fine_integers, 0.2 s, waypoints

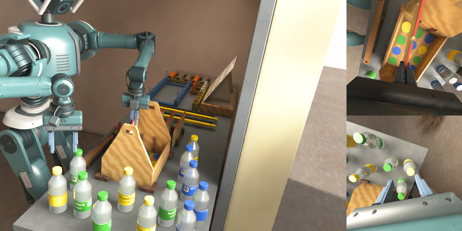R 315 -370 1008, 0 0 -100, -87 -49 0, 56. L 420 -9 969, 0 0 -100, 98 19 0, 3. Base. Camera 801 -1150 1539, -17 90 -40, 96 24 12
31539,-36959,100815,-27112,15826,13,5632,42004,-950,96944,-19950,-24234,5,343,0,0,0

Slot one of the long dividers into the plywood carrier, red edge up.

31600,-37041,100815,-27228,15655,-12,5632,42004,-950,96144,-21492,-22877,2,12,-44,-29,0
